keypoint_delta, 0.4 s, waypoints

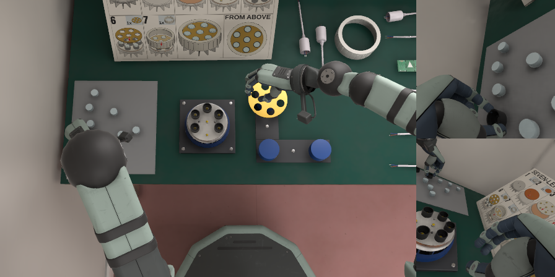R 117 975 333, -33 93 -16, -81 -19 55, 17, tips 12 25 104, 20 55 105, 5 55 105, -9 34 55. L -292 1081 253, 0 100 -1, 64 -1 -77, 10, tips 12 -22 105, 13 -54 105, 5 -37 58, -8 -34 52. Base. Camera 1106, 1 97 23, 100 -1 0

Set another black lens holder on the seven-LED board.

R500500500504500497497499502t500500500i500500500m500500500r500500500 L562468500489499506510499495t501495499i500503499m500500500r500499499 B500500500
